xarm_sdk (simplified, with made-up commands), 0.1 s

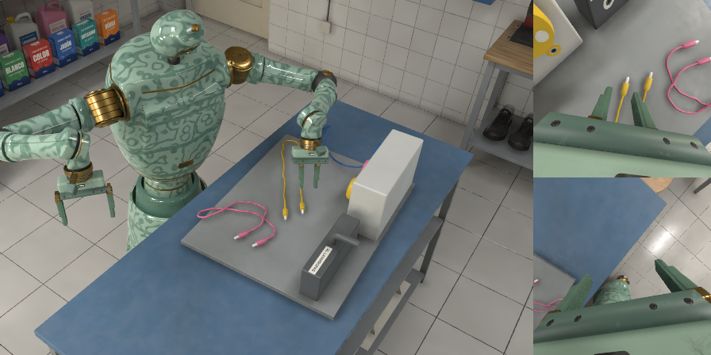R 418 -430 986, 19 -6 -98, -34 -94 -1, 110. L 538 234 864, 32 -22 -92, -54 -84 1, 34. Base. Camera 1523 -708 2057, -59 47 -65, 59 81 4
right.set_servo_cartesian([417.8, -429.6, 985.9, -179.5, -11.6, -19.8])
right.set_gripper_position(850)
left.set_servo_cartesian([538.3, 233.7, 864.3, 179.1, -23.0, -32.1])
left.set_gripper_position(265)
base.move(0.0, 0.0, 0.0)

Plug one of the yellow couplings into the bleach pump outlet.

right.set_servo_cartesian([417.6, -429.4, 986.1, -179.5, -11.6, -19.8])
left.set_servo_cartesian([540.3, 218.8, 864.9, 179.2, -22.3, -35.1])
base.move(0.1, 0.0, 0.0)
